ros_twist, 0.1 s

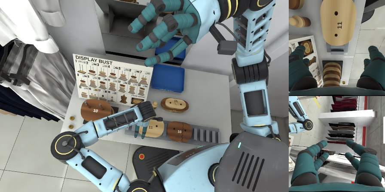R 365 140 767, -12 96 -26, -2 26 97, 44, tips 19 -30 131, 19 30 131, -19 30 131, -19 -30 131. L 332 109 148, 1 1 -100, -88 47 0, 112, tips 19 80 123, 19 -80 122, -19 -80 122, -19 80 123. Base. Camera 203 226 1006, 28 -20 -94, -35 -93 9

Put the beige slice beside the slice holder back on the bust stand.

right_twist: {linear: {x: 0.000, y: 0.000, z: 0.000}, angular: {x: 0.00, y: 0.00, z: 0.00}}
right_gripper: {position: 0.045}
right_thumb: {thumb_x: 0.000, thumb_y: 0.000, thumb_z: 0.000}
right_index: {index_x: 0.000, index_y: 0.000, index_z: 0.000}
right_middle: {middle_x: 0.000, middle_y: 0.000, middle_z: 0.000}
right_ring: {ring_x: 0.000, ring_y: 0.000, ring_z: 0.000}
left_twist: {linear: {x: -0.078, y: -0.121, z: -0.082}, angular: {x: 0.00, y: 0.00, z: 0.00}}
left_gripper: {position: 0.112}
left_thumb: {thumb_x: 0.000, thumb_y: 0.000, thumb_z: 0.000}
left_index: {index_x: 0.000, index_y: 0.000, index_z: 0.000}
left_middle: {middle_x: 0.000, middle_y: 0.000, middle_z: 0.000}
left_ring: {ring_x: 0.000, ring_y: 0.000, ring_z: 0.000}
cmd_vel: {linear: {x: 0.000, y: 0.000}, angular: {z: 0.00}}
